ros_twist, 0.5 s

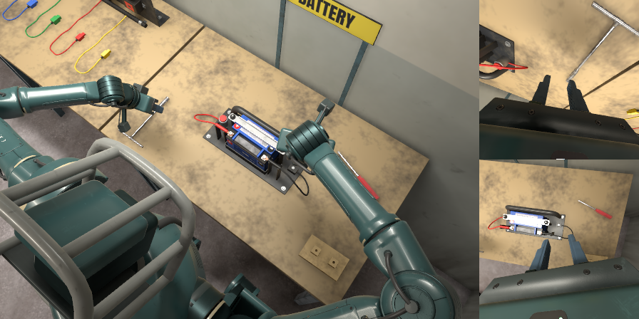R 470 -98 1083, 36 13 -93, 35 -94 0, 36. L 401 382 888, 41 -4 -91, -19 97 -13, 34. Base. Camera 115 -216 1861, 29 26 -92, 61 -79 -4

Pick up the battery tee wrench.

right_twist: {linear: {x: 0.001, y: -0.001, z: 0.001}, angular: {x: 0.00, y: 0.00, z: 0.00}}
right_gripper: {position: 0.036}
left_twist: {linear: {x: -0.014, y: 0.079, z: -0.076}, angular: {x: 0.21, y: -0.05, z: -0.28}}
left_gripper: {position: 0.034}
cmd_vel: {linear: {x: 0.000, y: 0.000}, angular: {z: 0.000}}
